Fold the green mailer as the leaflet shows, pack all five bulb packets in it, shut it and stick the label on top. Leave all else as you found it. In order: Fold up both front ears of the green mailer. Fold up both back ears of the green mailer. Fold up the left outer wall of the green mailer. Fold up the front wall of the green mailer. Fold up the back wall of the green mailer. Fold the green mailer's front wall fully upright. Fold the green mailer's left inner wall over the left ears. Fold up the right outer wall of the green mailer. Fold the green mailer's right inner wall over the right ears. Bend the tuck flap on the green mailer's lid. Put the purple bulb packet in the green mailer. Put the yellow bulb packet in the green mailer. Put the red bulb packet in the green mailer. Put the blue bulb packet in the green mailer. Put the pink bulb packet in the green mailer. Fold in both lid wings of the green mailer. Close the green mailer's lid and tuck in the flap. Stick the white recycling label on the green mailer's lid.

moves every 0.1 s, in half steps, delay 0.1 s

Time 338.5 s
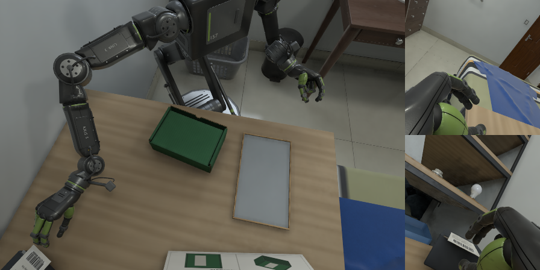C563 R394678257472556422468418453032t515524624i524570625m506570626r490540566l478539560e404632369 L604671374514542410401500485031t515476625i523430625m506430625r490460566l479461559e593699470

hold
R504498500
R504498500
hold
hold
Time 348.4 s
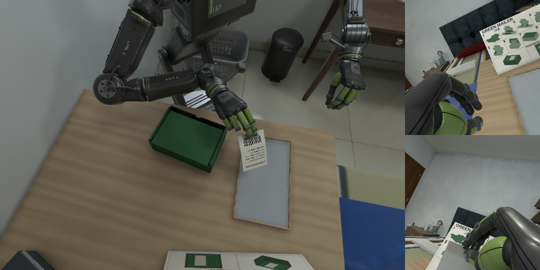C563 R536639321551552432508418443000t514541623i523552625m506553624r490543556l478541551e434642358 L608654356475588459494541591006t515463624i524442625m506442625r490460566l479461559e638616471

R599504544497480496500e580536495 L500502487510528480500t500497499i500501499m500501499
R594506544497482496500e577530498 L499502488510528480500t500498501i500504500m500504500
R578504536499484497500 L497504487510528480500t500496500i500505500m500505500
R559502529501486498500 L497504487508528479500i500503501m500504501
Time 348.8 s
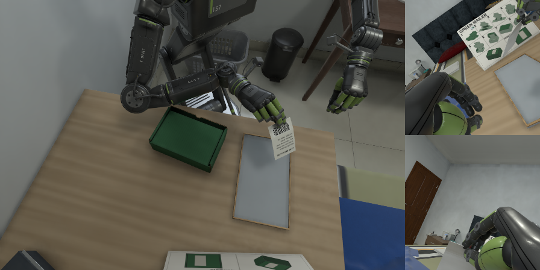C563 R558641331561550439514417446000t514541623i523552625m506553624r490543556l478541551e451650357 L609655353481594471519533593002t515461624i524444625m506444625r490460566l479461559e638611463

R530500517 L498504486508530479500t500499500i500501500m500501500
L497502487509528482500t500494498i499503499m500503499r500500499
R497498501 L496500491505516489500t501489496i499506498m499505497r500500497l500500498
L496498498t501484494i498508497m499507496l501500497
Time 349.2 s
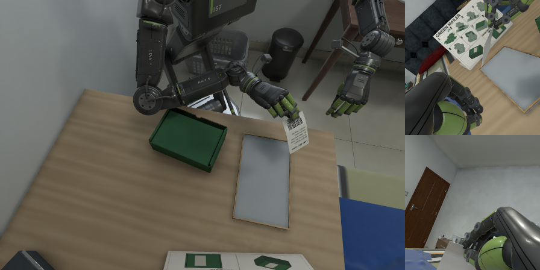C563 R566641335564550442517417446000t514541623i523552625m506553624r490543556l478541551e457652358 L609657350490598481544521587000t515458624i523448625m507448625r490460565l479461559e635611453

Lr500500497
Lm500506497r500500497l501499497
Lt502487495r500500497
Lr500500497l500500498
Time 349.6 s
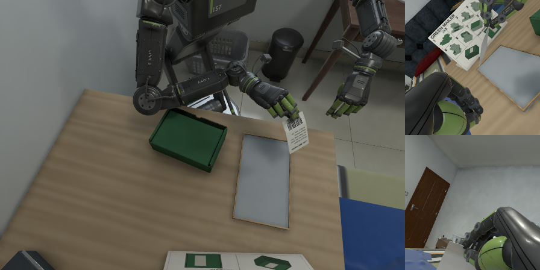C563 R566641335565550443517417446000t514541623i523552625m506553624r490543556l478541551e458652358 L609657350490598481544521587000t515455623i523449625m506449624r490460561l479460555e635611453

R496500500 L497498501r500499497l500500498
R493500501 Ll500500498
L495498502r500499498l500499498
Lr500499498l500499498
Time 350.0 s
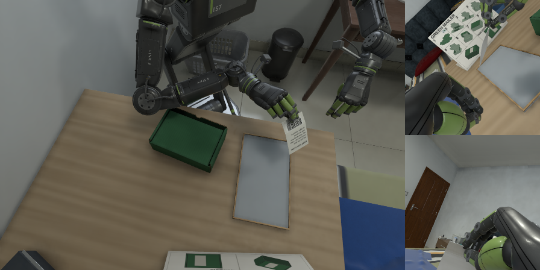C563 R566642334565550443517417446000t514541623i523552625m506553624r490543556l478541551e457652358 L609657350490598481544521587000t515455623i523448625m507449624r490459559l479460553e635611453

hold
Lr500499499l500499499
Lr499499499
L499496502r499499499 B500501495
B500503486
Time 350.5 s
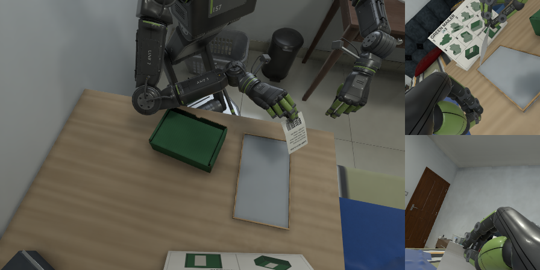C563 R565642334564550442516417446000t514541623i523552625m506553624r490543556l478541551e456652358 L608657350490598482544521587000t515455623i523448625m507449624r490458556l478458551e636611453

B499506475
L499498502r500499500 B499508466
B499510457
B499512449
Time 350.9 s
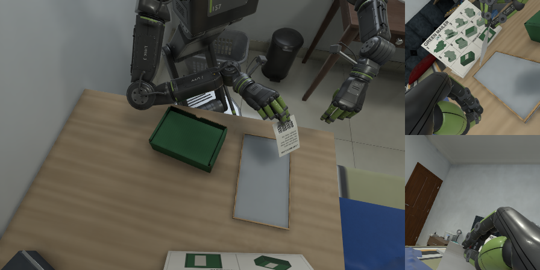C563 R556642331559550436511417445000t514541623i523552625m506553624r490543556l478541551e450652366 L600657343488598483552521583000t515455623i523448625m507449624r490457556l478458551e637611443

B499513441
B499515434
B499516429
B499517424
